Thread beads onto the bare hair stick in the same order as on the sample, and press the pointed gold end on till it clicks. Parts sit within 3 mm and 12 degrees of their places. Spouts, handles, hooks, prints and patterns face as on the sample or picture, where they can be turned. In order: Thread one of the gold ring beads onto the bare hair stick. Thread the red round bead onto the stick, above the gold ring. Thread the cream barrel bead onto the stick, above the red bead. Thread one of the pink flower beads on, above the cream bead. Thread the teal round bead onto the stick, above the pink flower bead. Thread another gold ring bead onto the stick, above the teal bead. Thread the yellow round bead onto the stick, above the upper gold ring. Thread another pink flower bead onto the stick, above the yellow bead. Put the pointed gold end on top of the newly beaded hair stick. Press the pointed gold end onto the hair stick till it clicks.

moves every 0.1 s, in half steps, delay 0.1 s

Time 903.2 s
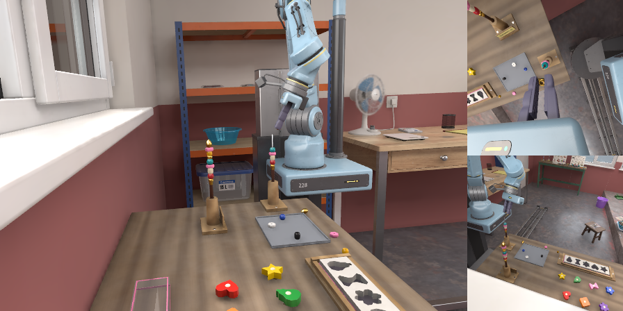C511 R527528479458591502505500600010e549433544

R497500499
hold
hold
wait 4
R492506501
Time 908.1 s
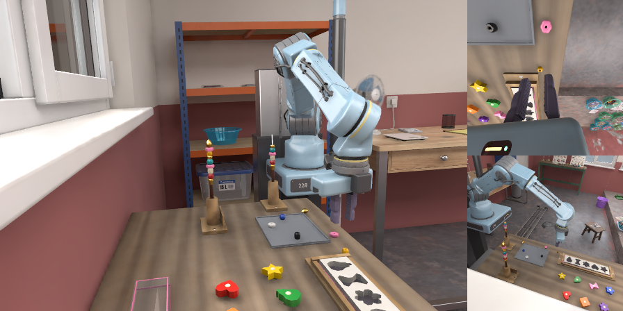C511 R556569410499600503593500536024e540482480

R499516494496508500500
R501508497
hold
R500502500
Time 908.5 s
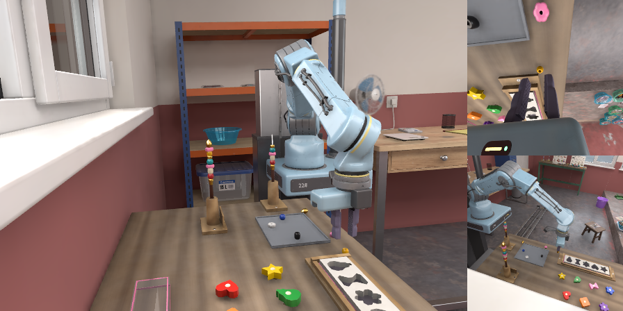C511 R556574408500600500596500529024e540486478

hold
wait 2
R498510501
R497522499
R496530500
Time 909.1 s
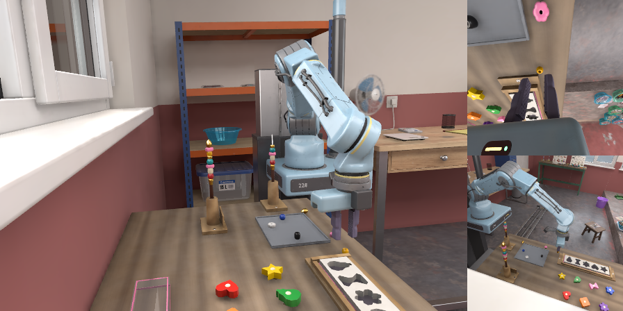C511 R556575408500600500596500529024e540486478

R497532499
R498526501
R500520500
R500510500
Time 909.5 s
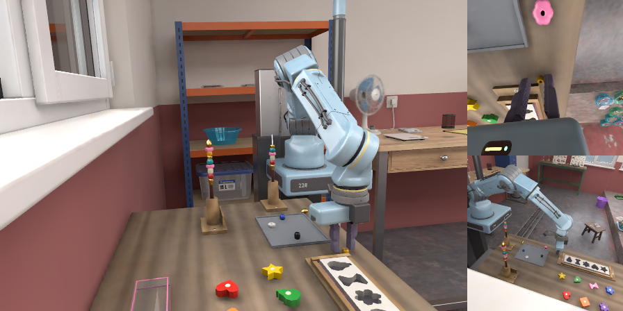C511 R555581408500600500596500529024e540490477

hold
hold
R500500500500500500476
hold
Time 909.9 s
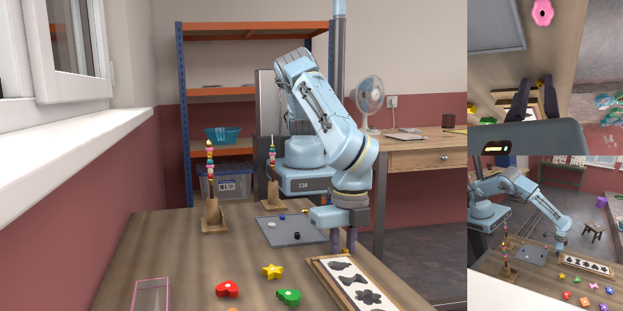C511 R555583408500600500596500529024e540490476

hold
hold
hold
hold
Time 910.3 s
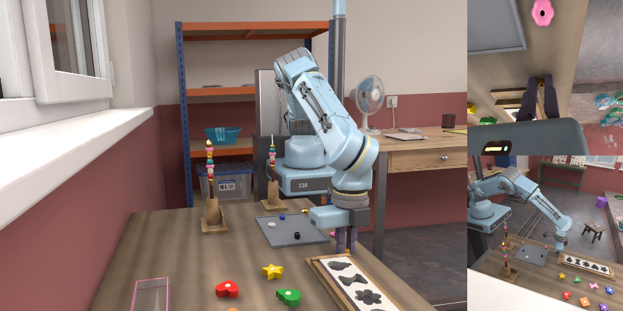C511 R555583408500600500596500529012e540490476

hold
hold
R497484503
R495464509
